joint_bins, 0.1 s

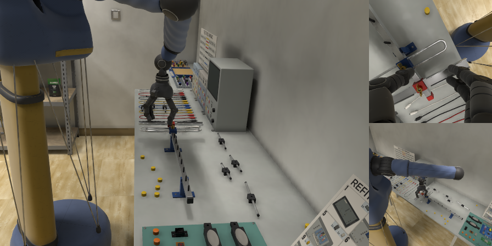R joints 36 87 -74 136 -64 -28 21, 327 -471 122, -2 0 -100, -36 93 1, 77, tips 0 -50 176, 15 50 178, -15 50 178. Torso joints 901. Base. Camera -588 -1599 676, 64 67 -37, 74 -67 6

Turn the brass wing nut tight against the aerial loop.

128 128 129 127 127 129 128 134 128 128 128 128 128 128 128 128 128 128 128 128 128
